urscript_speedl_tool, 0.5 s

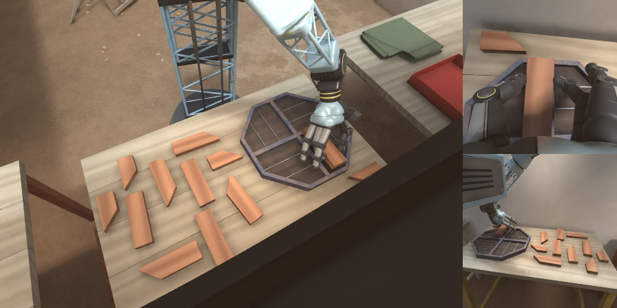R 347 701 402, 21 79 -58, -89 -8 -44, 49, tips 0 -37 175, 30 94 177, 0 35 177, -30 94 177. Base. Camera 1586, 1 88 48, 100 -1 0

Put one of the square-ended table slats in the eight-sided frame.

speedl(in_tool([0.001, -0.010, 0.012, 0.00, 0.00, -0.03]), a=5)
rq_move(197)
set_thumb([0.000, 0.000, 0.000])
set_index([0.000, 0.000, 0.000])
set_middle([0.000, 0.000, 0.000])
set_ring([0.000, 0.000, 0.000])
set_base([0.000, 0.000, 0.000])
